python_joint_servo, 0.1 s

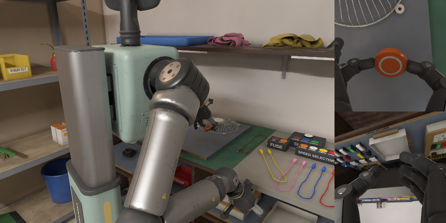R joints -47 23 0 134 -1 -47 -66, 351 -281 745, 64 0 -77, 0 100 0, 29, tips 0 -24 145, 23 23 147, 0 22 147, -23 23 147. L joints 10 8 -18 117 16 -99 98, 560 177 856, 45 0 -89, 7 -100 4, 43, tips 0 31 130, 23 -77 145, 0 -29 133, -23 -78 145. Torso joints 710. Base. Camera -318 -747 1369, 53 79 -31, 83 -56 -2
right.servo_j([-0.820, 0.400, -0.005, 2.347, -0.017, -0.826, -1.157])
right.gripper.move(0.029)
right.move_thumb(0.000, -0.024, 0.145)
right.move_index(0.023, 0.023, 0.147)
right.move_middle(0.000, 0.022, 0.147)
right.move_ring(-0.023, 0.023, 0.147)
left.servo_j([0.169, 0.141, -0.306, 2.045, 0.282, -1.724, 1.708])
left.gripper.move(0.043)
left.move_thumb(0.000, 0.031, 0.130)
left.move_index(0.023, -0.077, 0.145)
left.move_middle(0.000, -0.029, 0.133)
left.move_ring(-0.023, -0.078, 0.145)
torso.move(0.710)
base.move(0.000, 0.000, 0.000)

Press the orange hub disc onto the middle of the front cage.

right.servo_j([-0.820, 0.400, -0.005, 2.346, -0.017, -0.825, -1.157])
right.gripper.move(0.030)
right.move_middle(0.000, 0.022, 0.146)
right.move_ring(-0.023, 0.023, 0.146)
left.servo_j([0.350, 0.064, -0.179, 1.800, 0.280, -1.811, 1.616])
left.gripper.move(0.028)
left.move_thumb(0.000, 0.017, 0.125)
left.move_index(0.023, -0.077, 0.146)
left.move_middle(0.000, -0.007, 0.123)
